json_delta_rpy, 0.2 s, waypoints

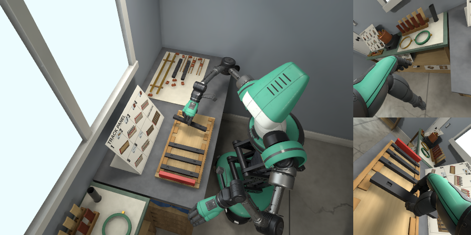R 471 -167 899, 15 8 -99, 52 84 15, 10, tips 15 29 124, 15 64 126, 6 45 63, -10 43 56, -22 41 51. L 515 386 1026, 1 -1 -100, -99 -17 -1, 96, tips 15 12 123, 21 -106 124, 4 -106 125, -13 -107 122, -28 -104 102. Base. Camera 662 646 2046, -8 -60 -80, -99 14 0

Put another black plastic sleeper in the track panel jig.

{"right": {"position": {"x": 9.8, "y": 53.5, "z": -14.3}, "rotation": {"roll": 1.0, "pitch": -1.2, "yaw": 8.0}, "grip": 0.00, "thumb": {"thumb_x": 1.7, "thumb_y": 14.8, "thumb_z": -4.0}, "index": {"index_x": 1.8, "index_y": -13.4, "index_z": -4.0}, "middle": {"middle_x": 0.0, "middle_y": 0.1, "middle_z": 0.0}, "ring": {"ring_x": -0.1, "ring_y": 0.3, "ring_z": -0.2}, "little": {"little_x": 0.4, "little_y": 0.0, "little_z": 0.0}}, "left": {"position": {"x": 0.1, "y": 0.2, "z": -0.2}, "rotation": {"roll": -0.1, "pitch": 0.0, "yaw": 0.0}}}
